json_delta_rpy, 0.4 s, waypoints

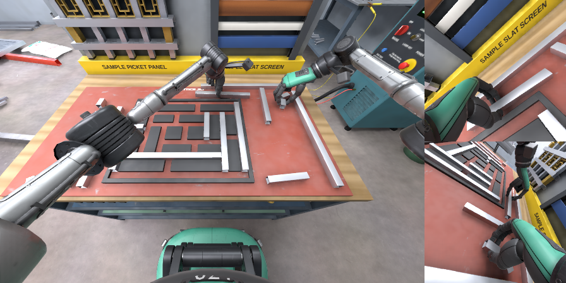R 655 -296 30, 0 0 -100, 22 98 0, 16, tips 15 32 124, 24 63 125, 6 62 125, -10 40 60, -21 40 55. L 715 -28 30, 0 0 -100, -100 7 0, 16, tips 15 -31 124, 23 -62 125, 6 -62 125, -9 -40 59, -21 -39 54. Base. Head 0 41. Camera 194 0 425, 55 0 -83, 0 -100 0

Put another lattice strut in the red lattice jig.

{"right": {"position": {"x": -10.0, "y": 20.0, "z": 40.0}, "rotation": {"roll": 0.0, "pitch": 0.1, "yaw": -5.7}, "grip": 0.01, "thumb": {"thumb_x": 1.0, "thumb_y": 12.6, "thumb_z": -3.6}, "index": {"index_x": -0.8, "index_y": -5.7, "index_z": -1.7}, "middle": {"middle_x": -0.5, "middle_y": -5.5, "middle_z": -2.1}, "ring": {"ring_x": 0.0, "ring_y": 0.6, "ring_z": -2.6}, "little": {"little_x": 0.1, "little_y": 0.7, "little_z": -1.7}}, "left": {"position": {"x": -10.0, "y": 20.0, "z": 40.0}, "rotation": {"roll": 0.0, "pitch": 0.0, "yaw": -6.2}, "grip": 0.01, "thumb": {"thumb_x": 1.0, "thumb_y": -11.0, "thumb_z": -3.1}, "index": {"index_x": -0.8, "index_y": 5.4, "index_z": -2.4}, "middle": {"middle_x": -0.5, "middle_y": 4.6, "middle_z": -1.5}, "ring": {"ring_x": -0.6, "ring_y": -0.6, "ring_z": -1.3}, "little": {"little_x": -0.4, "little_y": -1.9, "little_z": -3.1}}, "base": {"forward": 0.1, "left": 0.4, "turn_left": 0.0}}
